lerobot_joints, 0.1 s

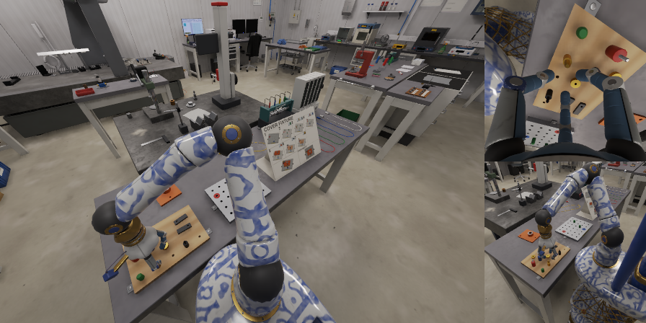R joints 30 40 87 125 -47 63 86, 329 214 90, -1 -1 -100, 100 -4 -1, 39, tips 0 -28 147, 24 14 146, -24 14 147. Torso joints 525. Base. Camera 5 100 685, 57 -45 -68, -62 -79 0
{"j1.pos": 29.6, "j2.pos": 40.2, "j3.pos": 87.2, "j4.pos": 125.3, "j5.pos": -46.5, "j6.pos": 62.7, "j7.pos": 85.5, "grip.pos": 28, "thumb_x.pos": 0.0, "thumb_y.pos": -27.9, "thumb_z.pos": 146.5, "index_x.pos": 24.1, "index_y.pos": 13.7, "index_z.pos": 146.5, "middle_x.pos": -23.8, "middle_y.pos": 13.8, "middle_z.pos": 146.7, "t1.pos": 524.7, "forward.pos": 0.0, "left.pos": 0.0, "turn_left.pos": 0.0}

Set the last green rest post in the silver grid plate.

{"j1.pos": 17.0, "j2.pos": 41.5, "j3.pos": 81.2, "j4.pos": 119.7, "j5.pos": -47.2, "j6.pos": 62.7, "j7.pos": 90.3, "grip.pos": 28, "thumb_x.pos": 0.0, "thumb_y.pos": -28.3, "thumb_z.pos": 146.1, "index_x.pos": 24.6, "index_y.pos": 14.1, "index_z.pos": 146.1, "middle_x.pos": -24.6, "middle_y.pos": 14.3, "middle_z.pos": 146.4, "t1.pos": 524.8, "forward.pos": 0.2, "left.pos": -0.2, "turn_left.pos": 0.0}
